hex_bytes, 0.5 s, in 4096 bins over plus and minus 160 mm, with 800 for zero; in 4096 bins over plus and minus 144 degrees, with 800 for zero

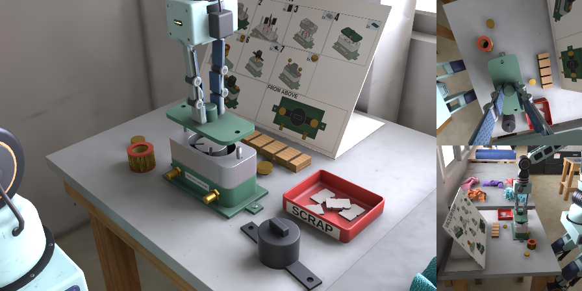R -34 353 721, -1 100 1, 72 0 69, 29. Camera 513, -2 51 86, 100 5 0

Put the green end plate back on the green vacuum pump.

7B87D6883800800800DEA
